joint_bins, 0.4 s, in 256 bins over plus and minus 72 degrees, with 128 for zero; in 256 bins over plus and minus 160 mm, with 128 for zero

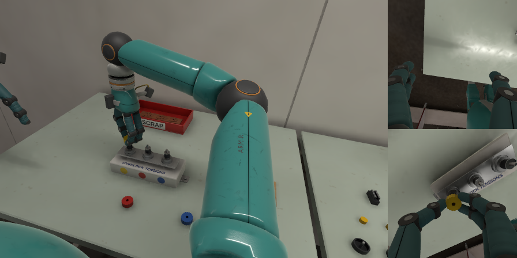R joints 129 36 -71 81 102 -99 -158, 515 29 107, -2 0 -100, -61 -79 1, 17, tips 0 -17 145, 12 17 146, -12 17 146. L joints 151 98 -96 113 -64 101 -44, 430 318 180, 0 0 -100, 0 -100 0, 126, tips 0 75 145, 12 -74 147, -12 -74 147. Torso joints 340. Base. Camera 27 -204 482, 83 9 -55, 15 -99 6

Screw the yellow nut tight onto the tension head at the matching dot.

131 131 124 129 132 133 214 5 128 128 128 128 128 128 128 128 128 128 128 128 128 128 128 128 255 128 128 128 128 128 128 128 128 128 127 128 128 128
